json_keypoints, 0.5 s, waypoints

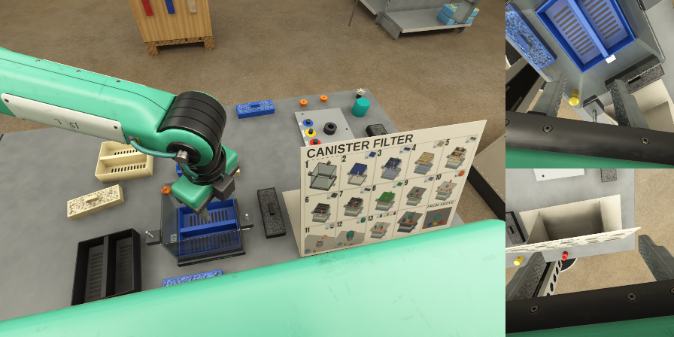R 457 -471 464, 0 0 -100, 0 -100 0, 110. L 341 18 206, 0 1 -100, 70 -71 -1, 54. Base. Camera 124 -16 633, 55 -11 -83, -19 -98 0
{"right": {"points": [457.7, -471.7, 584.5, 457.4, -406.4, 464.6, 457.4, -536.4, 464.4]}, "left": {"points": [341.8, 17.0, 326.1, 367.3, -8.6, 205.8, 315.2, 44.1, 206.4]}, "base": [0.0, 0.0, 0.000]}

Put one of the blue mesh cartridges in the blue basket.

{"right": {"points": [457.4, -470.9, 584.7, 457.3, -405.8, 464.8, 457.3, -535.8, 464.7]}, "left": {"points": [335.3, 6.2, 324.4, 353.0, -25.2, 204.1, 316.2, 39.1, 204.7]}, "base": [0.7, -0.7, 0.000]}
